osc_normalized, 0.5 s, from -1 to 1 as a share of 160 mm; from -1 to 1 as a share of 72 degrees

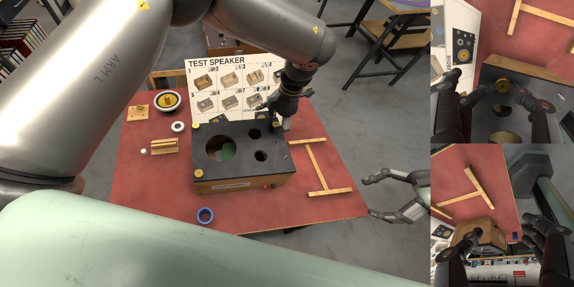R 363 -371 964, -6 57 -82, -99 -11 -1, 70, tips 0 -45 145, 23 44 147, 0 43 147, -23 43 147. L 552 -92 963, 0 1 -100, -86 -50 -1, 18, tips 0 20 144, 23 -78 145, 0 -16 145, -23 -86 142. Base. Camera 121 13 1472, 52 12 -85, 23 -97 0

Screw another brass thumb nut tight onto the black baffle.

[0.000, 0.000, 0.000, 0.000, 0.000, 0.000, -0.12, 0.000, 0.000, 0.000, 0.000, 0.000, 0.000, 0.000, 0.000, 0.000, 0.000, 0.000, 0.000, 0.002, -0.031, 0.005, -0.003, 0.000, 0.159, 0.66, 0.000, 0.136, 0.047, 0.000, 0.000, 0.000, 0.000, -0.172, 0.073, 0.000, 0.014, 0.015, 0.000, 0.000, 0.000]
